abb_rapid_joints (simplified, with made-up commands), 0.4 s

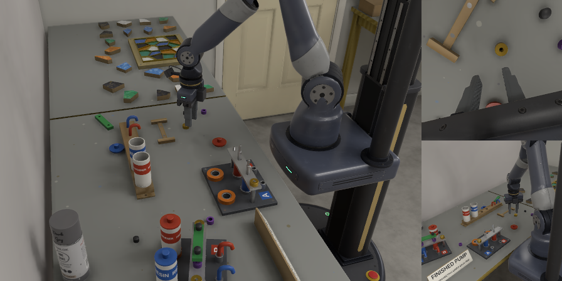R joints 29 33 104 1 43 7, 394 -180 55, 0 1 -100, -59 -81 -1, 35. Torso joints 420. Base. Camera 702 975 808, -25 -78 -57, -96 30 2
MoveAbsJ [28.5,32.6,104.2,0.5,43.4,7.2], v10, fine, tool0;
g_MoveTo 35.0;
Set_torso [419.8];
Set_base [0.0,0.0,0.0];

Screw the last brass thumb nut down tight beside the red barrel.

MoveAbsJ [32.6,37.3,99.6,0.2,43.2,-2.4], v150, fine, tool0;
Set_base [0.1,0.0,0.0];
